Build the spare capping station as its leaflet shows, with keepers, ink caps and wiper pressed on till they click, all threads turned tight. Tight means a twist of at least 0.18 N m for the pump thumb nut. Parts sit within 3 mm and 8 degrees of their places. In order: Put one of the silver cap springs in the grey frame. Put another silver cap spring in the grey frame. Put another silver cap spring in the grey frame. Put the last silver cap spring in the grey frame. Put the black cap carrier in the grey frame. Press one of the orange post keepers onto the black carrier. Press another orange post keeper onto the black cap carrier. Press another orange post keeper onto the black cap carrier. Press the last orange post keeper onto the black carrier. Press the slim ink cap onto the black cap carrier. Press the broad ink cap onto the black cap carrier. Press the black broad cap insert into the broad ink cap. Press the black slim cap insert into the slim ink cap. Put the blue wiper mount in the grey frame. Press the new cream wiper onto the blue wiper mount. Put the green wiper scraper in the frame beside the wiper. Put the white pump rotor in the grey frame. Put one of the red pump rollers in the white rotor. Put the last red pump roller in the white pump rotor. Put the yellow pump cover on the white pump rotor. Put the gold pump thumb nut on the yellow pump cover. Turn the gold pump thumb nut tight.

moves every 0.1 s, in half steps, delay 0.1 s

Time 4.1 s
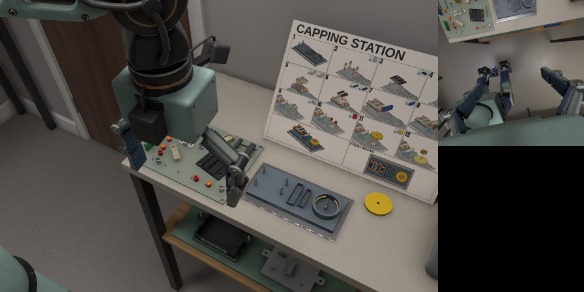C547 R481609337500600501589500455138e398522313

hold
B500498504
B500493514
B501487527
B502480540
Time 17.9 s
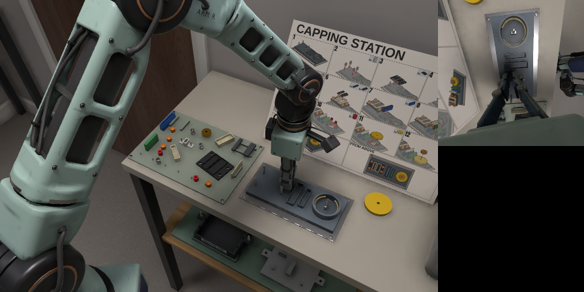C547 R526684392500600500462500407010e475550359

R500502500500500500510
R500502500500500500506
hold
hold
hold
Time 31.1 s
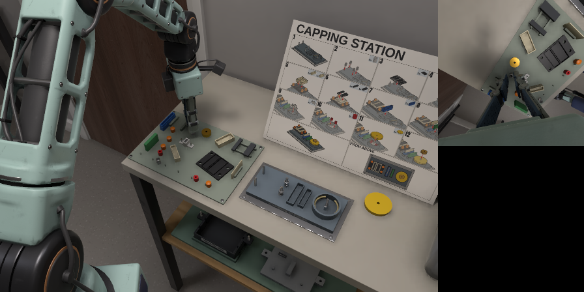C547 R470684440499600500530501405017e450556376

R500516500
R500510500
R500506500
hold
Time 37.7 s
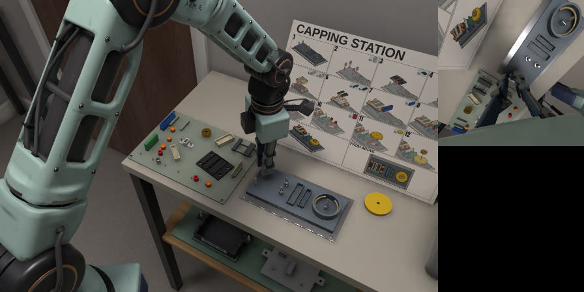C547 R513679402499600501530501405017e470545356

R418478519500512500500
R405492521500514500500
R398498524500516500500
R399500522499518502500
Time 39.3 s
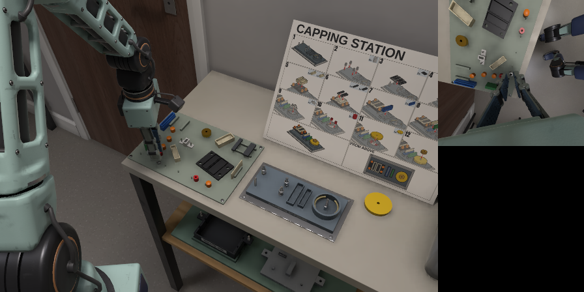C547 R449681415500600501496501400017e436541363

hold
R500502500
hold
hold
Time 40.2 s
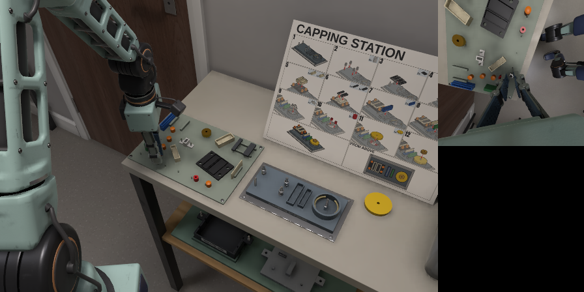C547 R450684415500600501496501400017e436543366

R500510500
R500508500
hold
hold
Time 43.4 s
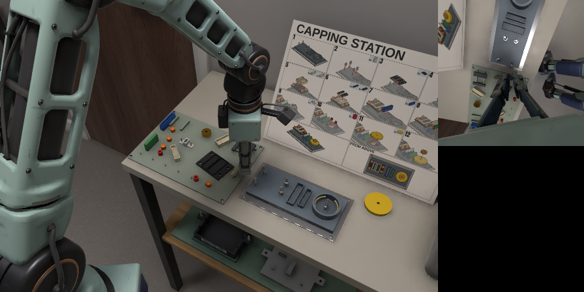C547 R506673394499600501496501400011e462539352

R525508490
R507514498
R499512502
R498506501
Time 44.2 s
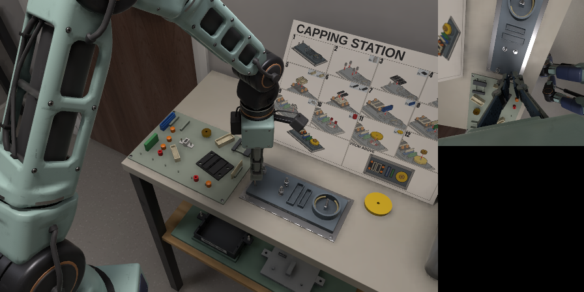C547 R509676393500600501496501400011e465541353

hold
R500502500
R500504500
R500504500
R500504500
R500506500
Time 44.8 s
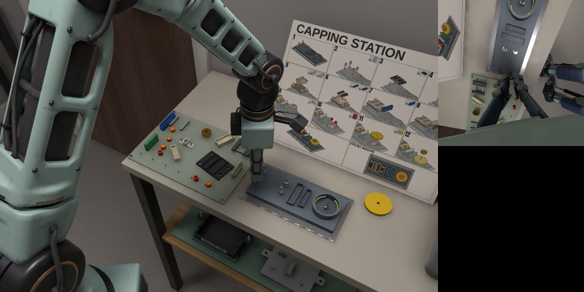C547 R509676393500600501496501400011e465541353

R500506500
hold
hold
hold
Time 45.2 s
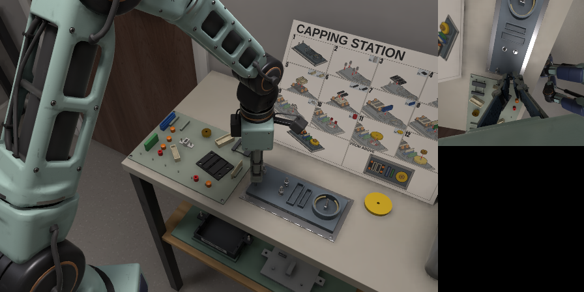C547 R509677393499600501496501400011e466541354

R500510500
R500520500
R500524500
R500520500
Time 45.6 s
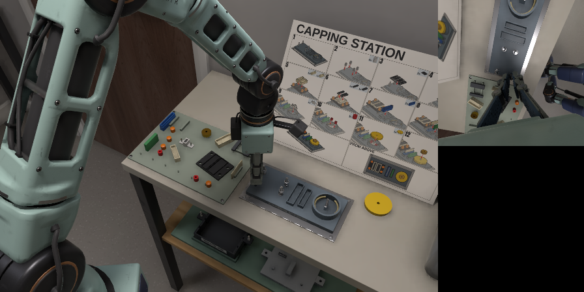C547 R509681393500600501496501400011e467543355

R500514500
R500512500
R500510500
R500506500
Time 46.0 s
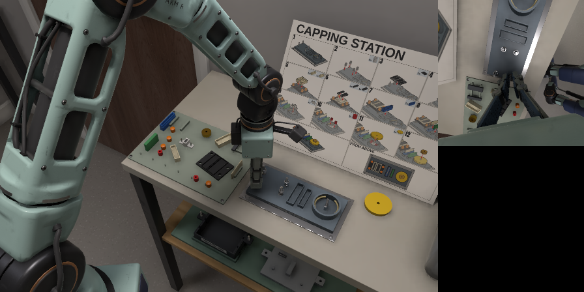C547 R509684393500600501496501400011e468544357

hold
hold
R500502500500500500510
R500502500500500500506
hold
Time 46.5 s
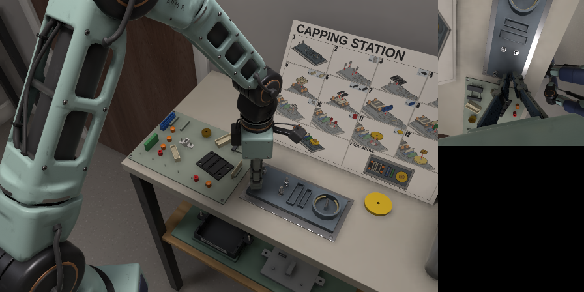C547 R509684393500600501496501400016e468545357

hold
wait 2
R500482500
R497464503500504500500
R476458518500518500500
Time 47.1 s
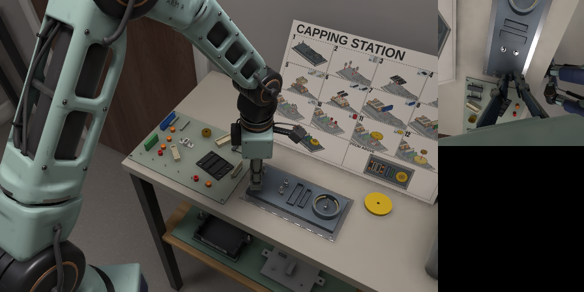C547 R509681393500600501496501400017e466543355

R453466535500536500500
R440480546498552499500
R431494554498562499540
R431504554500562500540
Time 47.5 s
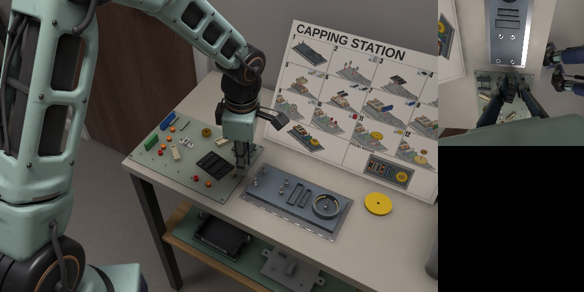C547 R498675401500600501465501406017e454541359

R437512547500558500540e461510529
R453522535500544500540e474516528
R470532525500530500500
R486528513502514501500
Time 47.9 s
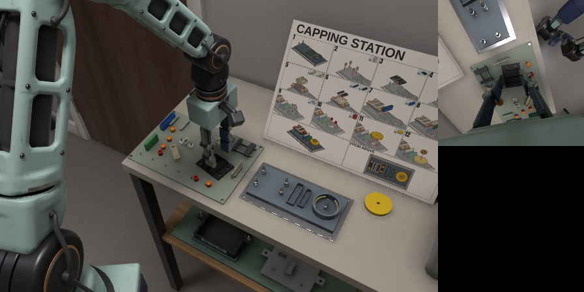C547 R486679410501600500433500426058e448544366

R495522503502504501500
R501514498
R500508500
hold
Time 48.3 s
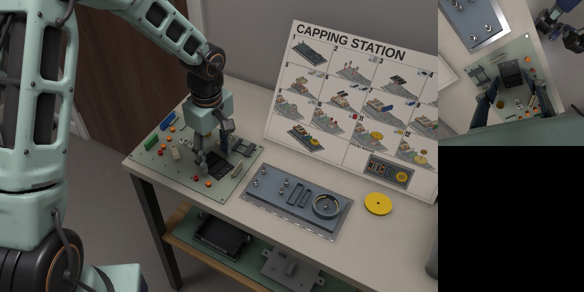C547 R485683411500600501430501429064e448546367

R500502500
hold
hold
hold
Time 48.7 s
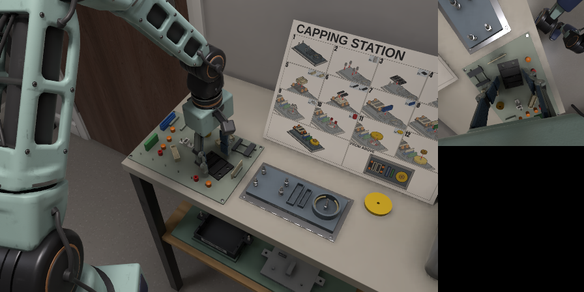C547 R485684411500600501430501429065e448546368

R500508500
R500518500
R500518500
R500514500
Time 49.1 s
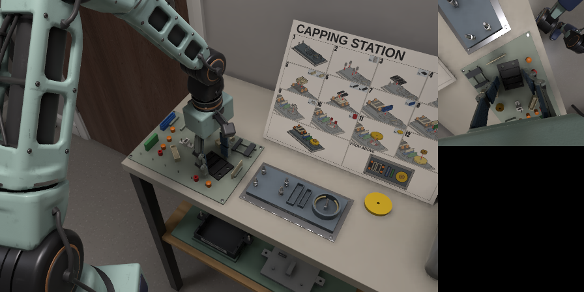C547 R485686411500600501430501429064e449547369

R500510500
R500508500
hold
hold
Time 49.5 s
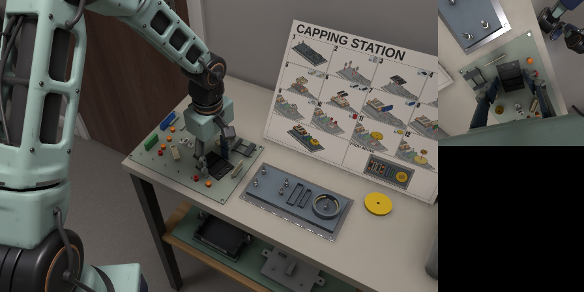C547 R485688411500600501430501428064e450548370

R500502500500500500484
hold
hold
hold
hold
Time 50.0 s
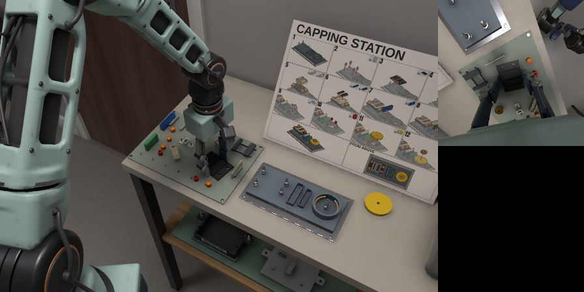C547 R485688411500600500430500428055e450548370

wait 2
R501502502500500500490
hold
R500502500
hold
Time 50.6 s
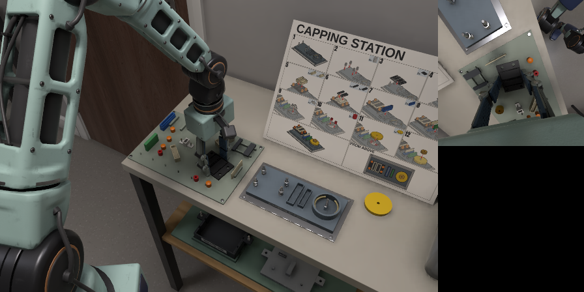C547 R485688411500600500430500428055e450548370

hold
hold
R501486498
R502468499
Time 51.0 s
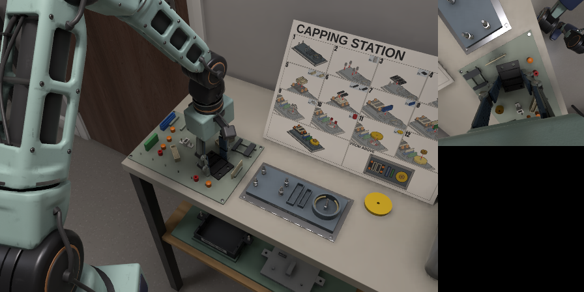C547 R485687411500600500430500428055e449548369

R512448493500498500500
R527440485500494500500
R552452471500488500500
R574472458500486500500
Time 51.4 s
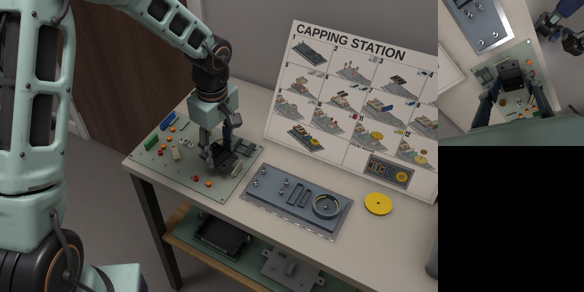C547 R491675407501600501434501425055e450542362

R583490455500484500500
R586498453498484499500
R574502458498486499500
R566500464500488500500
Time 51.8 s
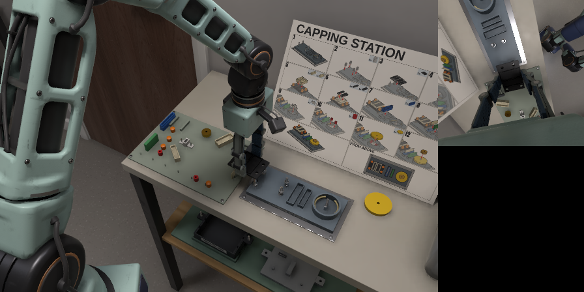C547 R509674398500600500443500418055e460542359

R552500471501492498500
R539502478501496498500
R520508489
R507514498
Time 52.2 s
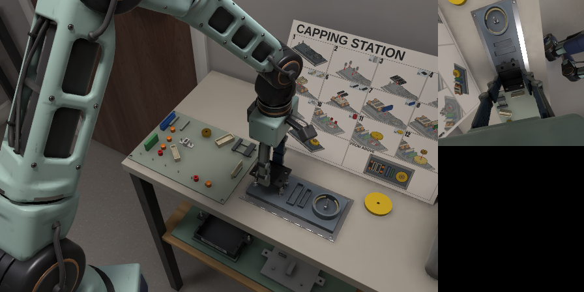C547 R518675393500600501446501416055e465544357

R500512500
R500506500
hold
R500502500
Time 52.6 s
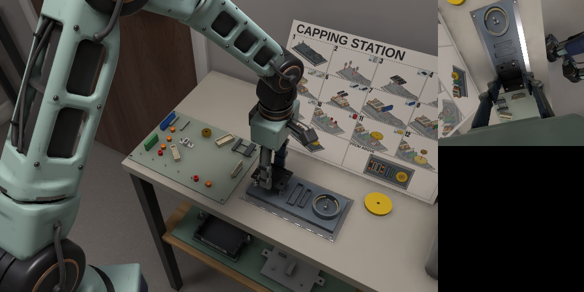C547 R518677393500600501446501416055e466544358

hold
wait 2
R500502500
R500504500
R500504500
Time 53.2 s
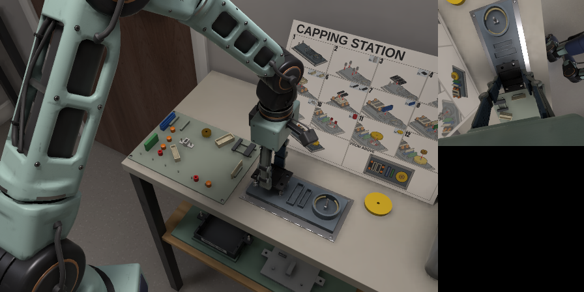C547 R518677393500600501446501416055e466545358

R501504498
R501506498
R500506500
hold
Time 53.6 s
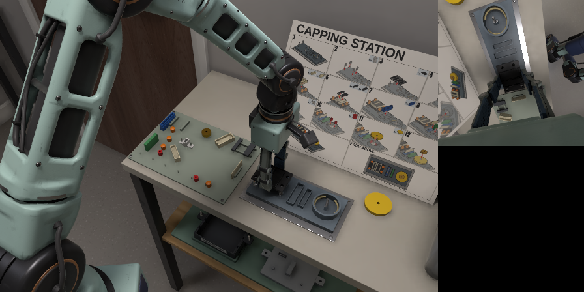C547 R518678393500600501446501416055e467545358

hold
hold
R500504500
R500510500
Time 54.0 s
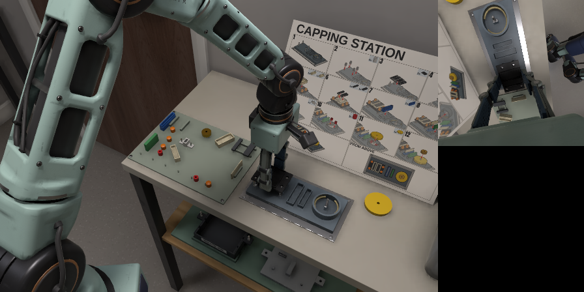C547 R518679393500600501446501416055e467546359

R500512500
R500508500
R500504500
R500504500
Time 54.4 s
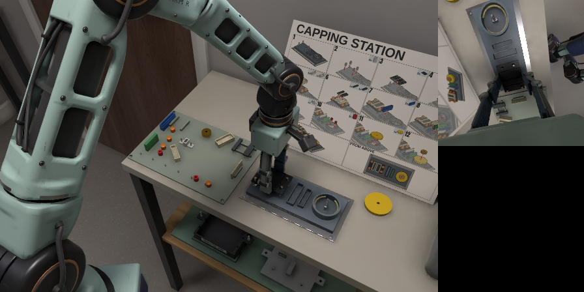C547 R518681393501600501446501416055e468546359

hold
hold
R498502499498500499510
R498502499498498499506
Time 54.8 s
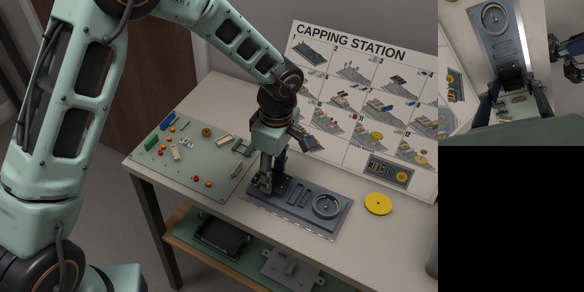C547 R518681393500600500446501416055e468547360

hold
hold
hold
hold
R502486501
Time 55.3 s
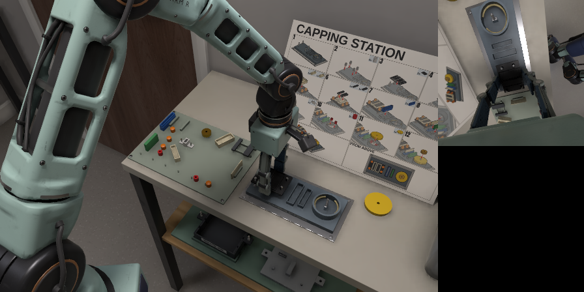C547 R518681393500600500447500415061e468547360

R496472501
R472470503502494501500
R446478506500488500460
R427486509500482500460
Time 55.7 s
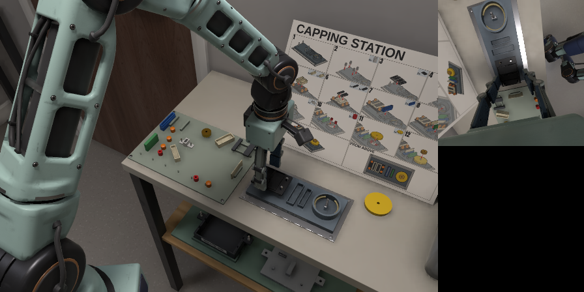C547 R512676393500600501451501413061e463542357

R414494509500476500460
R409500508500472500465
R412502509499474502500
R421506509499478502500
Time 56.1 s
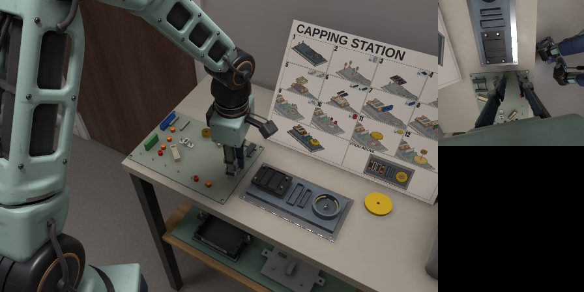C547 R493675395500600501468501405019e454537354

R436512507499482502500
R453518506499488502500
R468524502499492502500
R485524502e512508510
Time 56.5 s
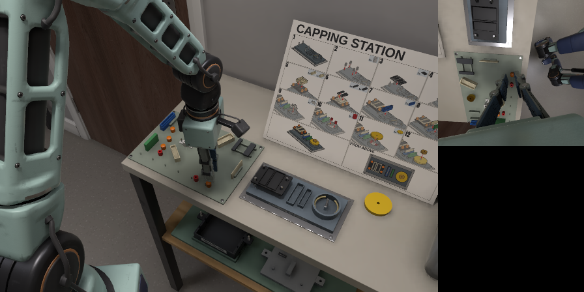C547 R482679396500600501478500402019e450537356

R496520501
R502514501
R500510500
hold
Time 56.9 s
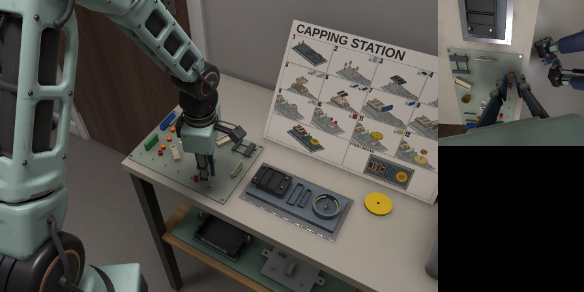C547 R481682396499600500478500402019e452539357

hold
R500500500
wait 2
R500508500
R500516500
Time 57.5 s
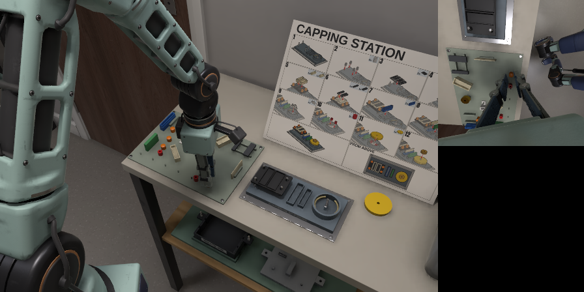C547 R481683396499600501478500402019e453539358

R500518500
R500514500
R500508500
R500506500
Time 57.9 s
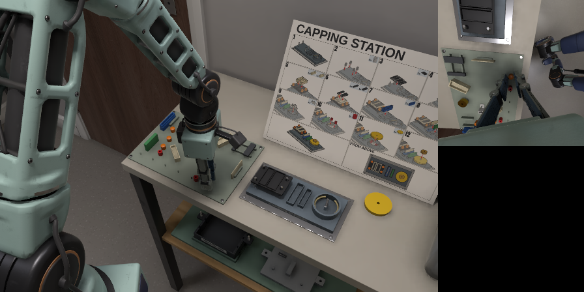C547 R481686396499600500478500402019e454541360

hold
hold
R500500500500498500488
hold
